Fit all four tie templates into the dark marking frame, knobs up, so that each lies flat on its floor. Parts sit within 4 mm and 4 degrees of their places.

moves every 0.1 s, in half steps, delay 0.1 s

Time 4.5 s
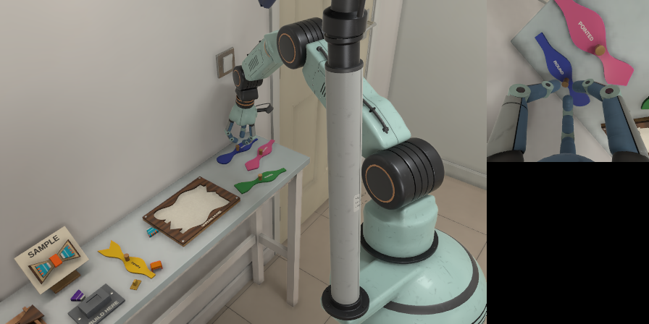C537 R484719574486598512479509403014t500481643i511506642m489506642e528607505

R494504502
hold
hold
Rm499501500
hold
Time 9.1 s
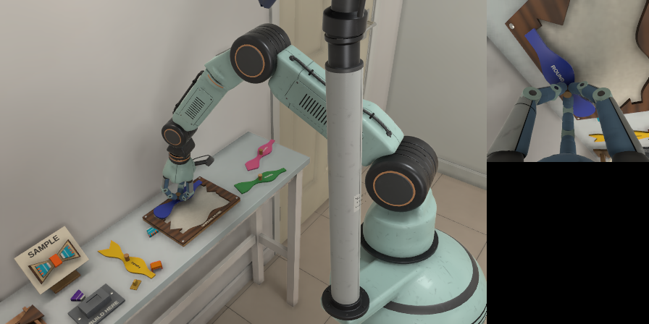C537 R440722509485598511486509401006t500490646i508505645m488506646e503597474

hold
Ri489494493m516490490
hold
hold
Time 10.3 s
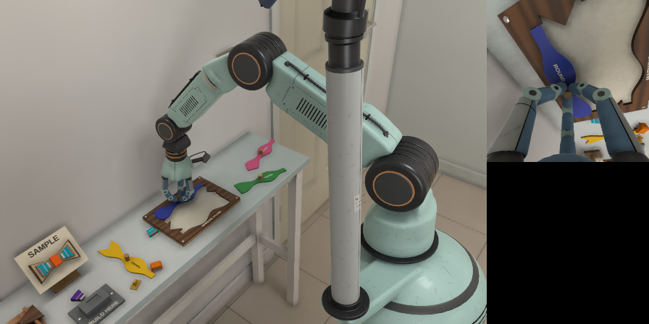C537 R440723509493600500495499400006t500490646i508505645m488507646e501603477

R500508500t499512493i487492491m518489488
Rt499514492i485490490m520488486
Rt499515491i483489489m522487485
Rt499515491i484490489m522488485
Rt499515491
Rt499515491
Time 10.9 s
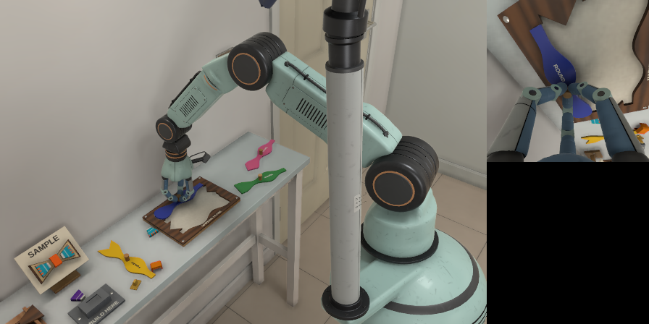C537 R440724509493600500495500400005t500490645i507505645m489506646e501603477

R500504500
R500498500
R500492500
R500492500t499513493i487491492m519490488
R500494500t499510495i490493494m516491491
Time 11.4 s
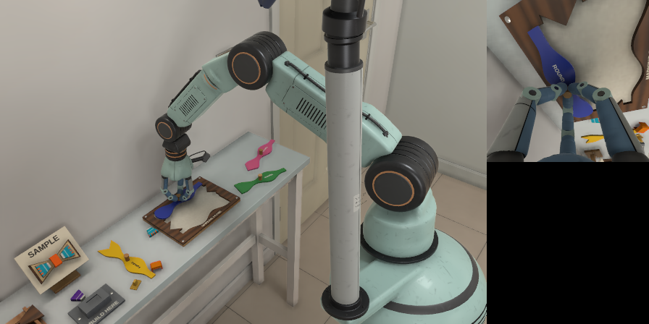C537 R440723509493600500495500400006t500490645i508505645m489507646e501602477

Rt499510495
Rt499511494i489494493
Rt499511494
hold
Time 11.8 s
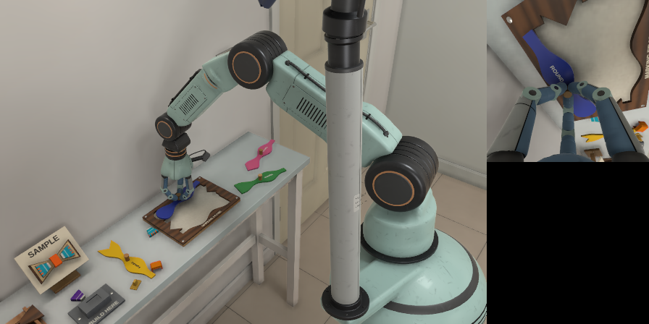C537 R440722509493600500495500400006t500490646i509504646m489507646e501602477

hold
R500500500499514496500
R498502501496526493500
R498502501496522495500
R500504500499512496500
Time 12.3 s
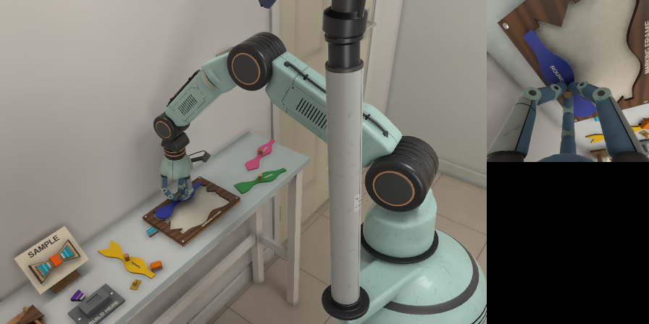C537 R440723509496600499482498402006t500490646i509504646m489507646e500604477

R500506500
R499508498t499511494i488495494m515489490
R500508500
R498506501
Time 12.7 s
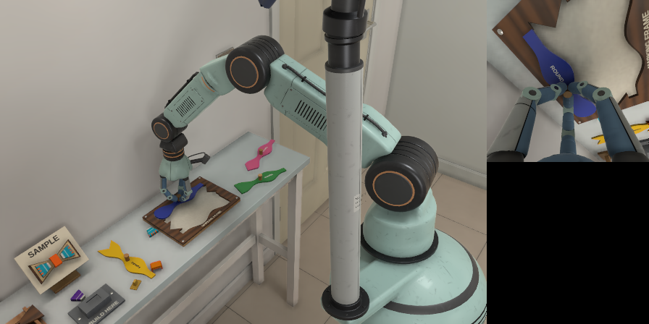C537 R440724509497600499480499402006t500490646i509505646m489507646e500605477

hold
R500500500
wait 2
Rt499508496i491496495m512492493
Rt500503499i497499499m504497498
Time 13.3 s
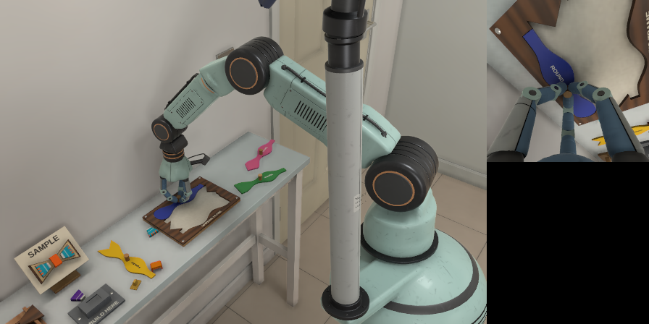C537 R440725509497600499481499402006t500490646i509505646m489507646e499605477

Rt500499500i501501500m499500500
Rt500497500i503502500m497501500
Rt500495500i504502500m496502500
Rt500485500i514508500m488507500
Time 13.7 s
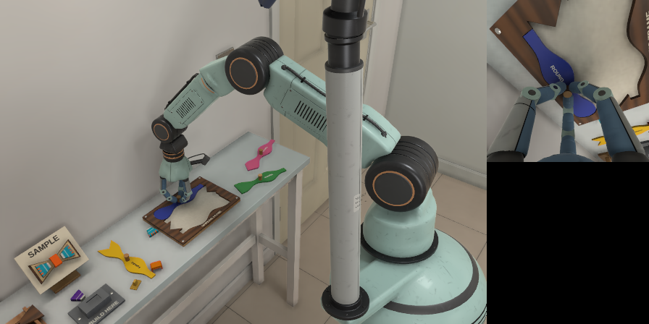C537 R440725509497600499481499402011t500487646i511506646m487508647e499605477

Rt500487500i511507500m489506500
Rt500491500m493503500
Rt500498500
hold
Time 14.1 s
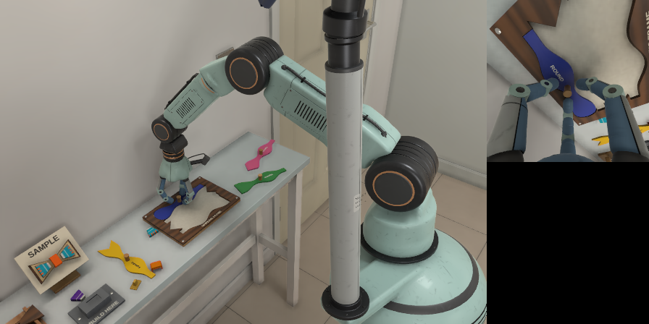C537 R440724509497600499481499402036t500474646i521513646m477513647e499605477

Rm501500500
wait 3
R500496500
R500484500
R499472498
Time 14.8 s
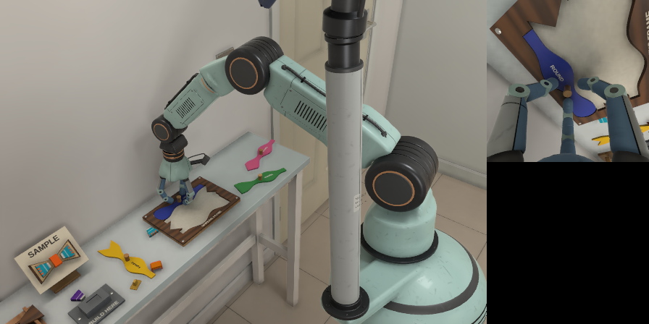C537 R440723509497600499481499402036t500474646i522513646m478513646e500604477

R496466493500502500500
R490468482500506500500
R481480466500508500500
R474494447499510498500
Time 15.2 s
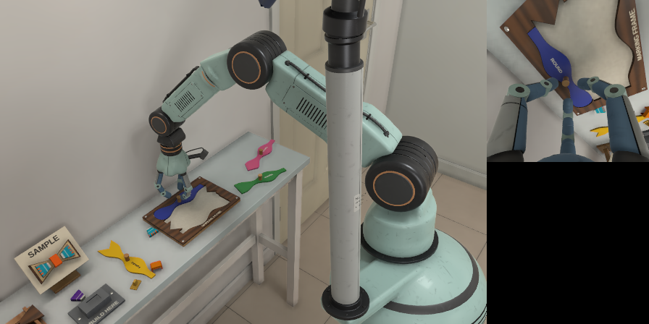C537 R438717506497600499478499403036t500474646i522513646m478513646e500600474

R464500429499510498500
R456500417500512500500
R453500412500512500500
R455502411499512498500
